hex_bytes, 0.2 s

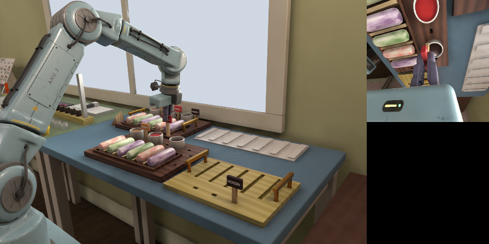R -68 283 1004, -14 98 11, 62 1 78, 7. Base. Camera 415, -1 29 96, 100 5 0

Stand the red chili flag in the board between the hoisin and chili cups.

8AF8718F280E8147E8FFF800800800
